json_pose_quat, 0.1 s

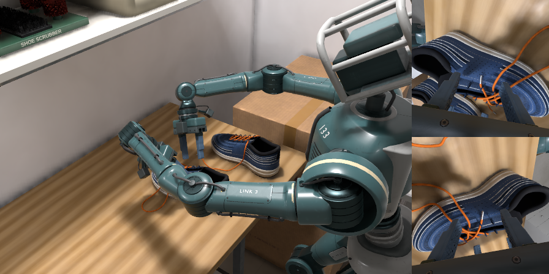R 531 -28 116, -31 44 -84, -89 17 42, 62. L 539 73 111, -40 -36 -84, 91 -4 -42, 62. Base. Camera 24 884 919, 37 -73 -57, -90 -43 -3
{"right": {"position": [0.531, -0.028, 0.116], "rotation": [0.008, -0.580, 0.765, 0.279], "gripper": 0.062}, "left": {"position": [0.539, 0.073, 0.111], "rotation": [0.021, -0.664, -0.692, 0.282], "gripper": 0.062}, "base": [0.000, 0.000, 0.000]}

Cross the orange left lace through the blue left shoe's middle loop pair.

{"right": {"position": [0.530, -0.027, 0.114], "rotation": [0.007, -0.583, 0.763, 0.279], "gripper": 0.022}, "left": {"position": [0.539, 0.073, 0.109], "rotation": [0.021, -0.664, -0.693, 0.281], "gripper": 0.022}}
